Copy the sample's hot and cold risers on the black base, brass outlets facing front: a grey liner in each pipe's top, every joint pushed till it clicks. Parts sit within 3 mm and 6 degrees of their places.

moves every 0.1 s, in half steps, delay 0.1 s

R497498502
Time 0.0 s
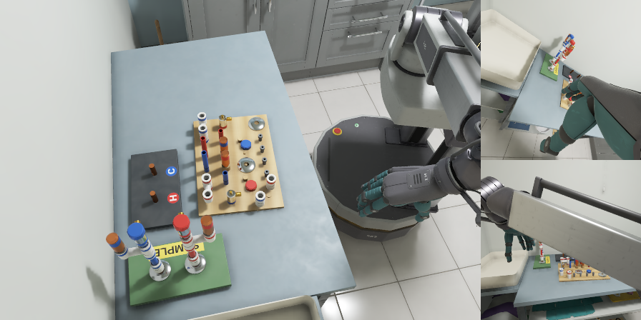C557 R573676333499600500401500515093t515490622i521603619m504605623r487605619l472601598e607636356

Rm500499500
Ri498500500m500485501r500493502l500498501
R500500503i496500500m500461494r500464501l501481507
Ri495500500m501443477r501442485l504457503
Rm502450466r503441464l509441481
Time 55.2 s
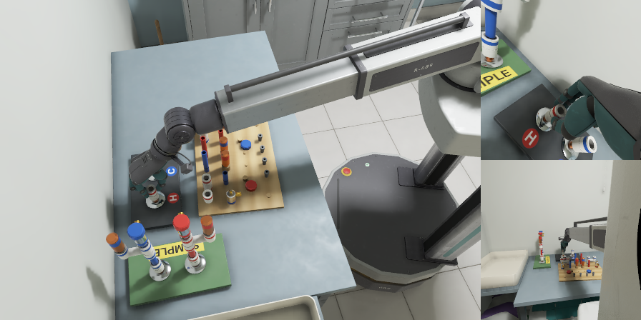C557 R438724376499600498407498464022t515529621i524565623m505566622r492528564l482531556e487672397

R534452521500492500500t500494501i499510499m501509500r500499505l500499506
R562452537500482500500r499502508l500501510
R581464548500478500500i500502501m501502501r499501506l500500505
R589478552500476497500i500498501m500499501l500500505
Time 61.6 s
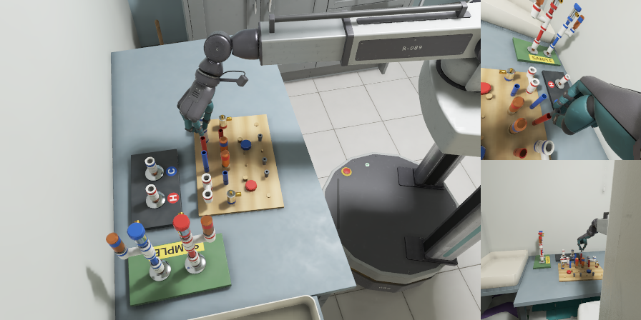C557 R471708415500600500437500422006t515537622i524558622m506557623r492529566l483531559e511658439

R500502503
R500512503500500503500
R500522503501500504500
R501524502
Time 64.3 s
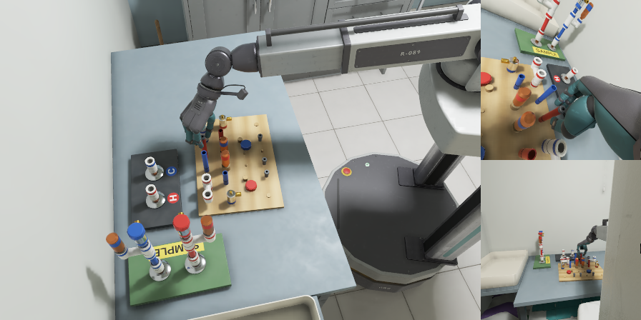C557 R471720415500600500437500422023t515528622i524567623m506567623r491531575l482531566e511668439

R501500502t500506500i500497500m501494500
R501502502i500496500
Rt500505500i500496500m500494500
Rt500504500i500496500m500494500
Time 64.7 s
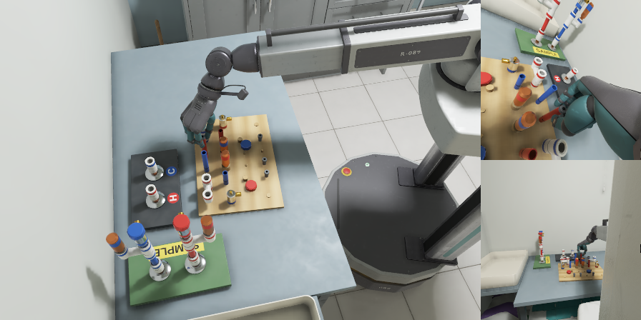C557 R471721415500600500437500422012t515534622i524563623m507560623r491531578l482532570e511668439

Rt500504500i500496500m500494500
Rt500499499i500496499m500499499
Rt500499499i500495499
hold
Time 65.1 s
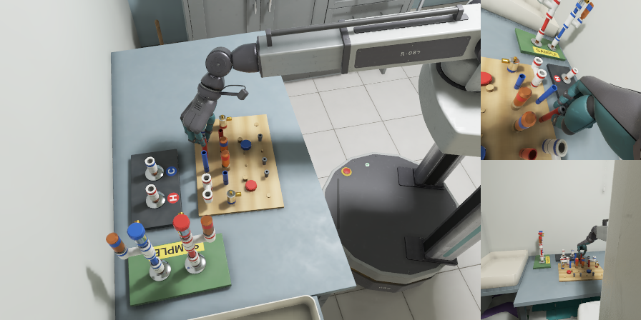C557 R471721415500600500437500422010t515533622i524558622m507559623r491531578l482532570e511668439

Rt500502500i499503501m499498500
Rt501508498i499502500m499496499r500500498l501500500
Rt501510497i499500500m499495498r500499496l501499497
Rt500507498m500496498l502499496
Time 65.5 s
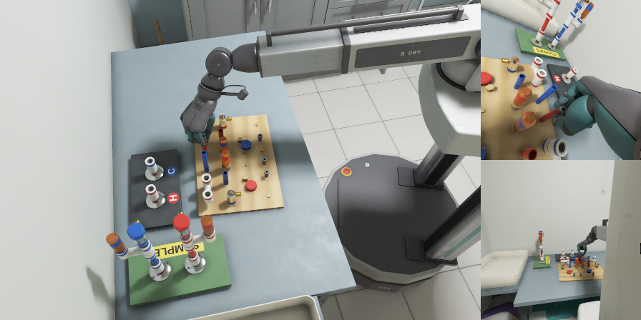C557 R471721415500600500437500422008t516536622i523560622m506558623r491531577l482532569e511668439

Rm500495498r500499496l502499496
Rt500507498i499497499r500499496l502499496
R498496501t500510496i499495499m500493497r500499496l501499496
R498478501t500512496i499495499m500492497r500499496l501500496
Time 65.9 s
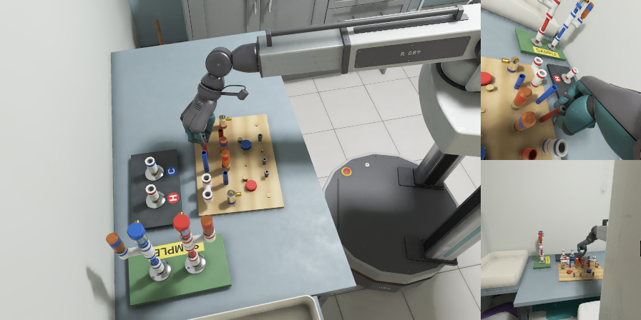C557 R471721415500600500437500422008t516536622i523559622m506557623r492530573l484530563e511668439

R498456501r500499496l501500497
R497432500i499495499r500499496l501500497
R493416495500502500500t500513495r500499496l500500498
R476416476500508500500
